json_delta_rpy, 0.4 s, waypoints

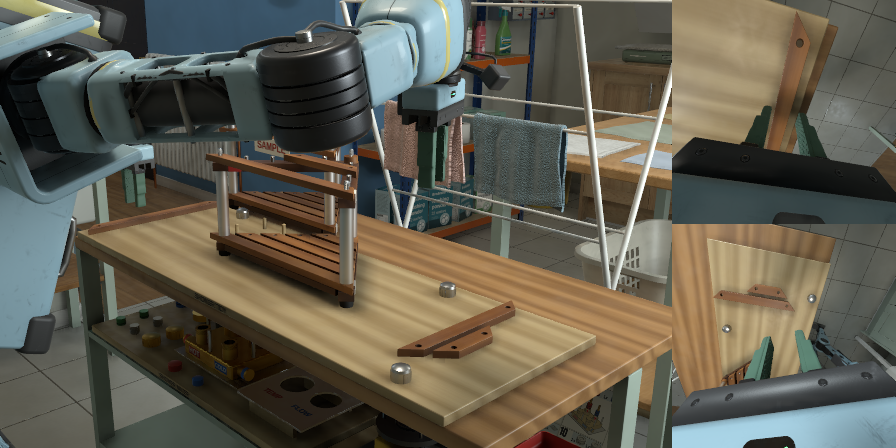R 440 -456 269, 0 0 -100, -91 -41 0, 31. L 429 384 69, 1 0 -100, -2 100 0, 35. Base. Camera -313 -1144 510, 62 73 -29, 76 -65 0

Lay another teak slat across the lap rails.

{"right": {"position": {"x": 0.2, "y": 0.2, "z": -0.2}}, "left": {"position": {"x": -0.1, "y": 0.0, "z": -36.6}}, "base": {"forward": 0.0, "left": -0.1, "turn_left": 0.0}}
